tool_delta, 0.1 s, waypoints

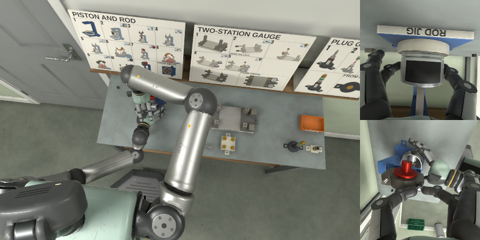R -166 1090 395, -1 100 0, 15 1 -99, 7, tips 0 -14 129, 23 90 139, 0 10 131, -23 91 139. L -159 1251 428, 12 50 86, -99 -1 14, 77, tips 0 52 145, 23 -78 145, 0 -43 144, -23 -77 145. Base. Camera 1307, 0 96 27, 100 0 0

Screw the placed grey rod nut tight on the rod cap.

R501500501500500555493t500507496i500495503m500489494r500495503 L500500500500501500485t500486499i500499500m500521496r500500500 B500500500
